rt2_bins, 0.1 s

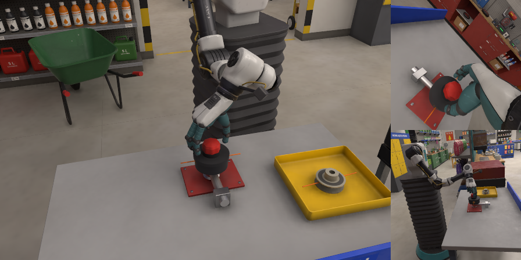R 482 -349 122, 0 0 -100, 7 -100 0, 73, tips 14 2 124, 24 90 125, 8 90 125, -10 41 61, -22 39 55. Base. Camera 1110 -629 638, -77 29 -56, 38 93 -3

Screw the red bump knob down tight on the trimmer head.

0 128 128 136 128 128 141 67 129 129 128 128 128 128 128 128 128 128 128 129 128 128 128 128 128 128
